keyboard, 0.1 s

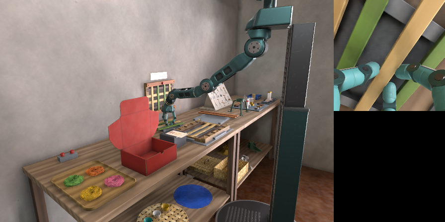R 0 461 1528, 0 100 0, 64 0 -77, 22, tips 0 -23 152, 15 9 151, -15 9 151. Base. Camera 492, -1 23 97, 100 3 0

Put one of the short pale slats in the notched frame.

> r5 x15 index 1 -1 0
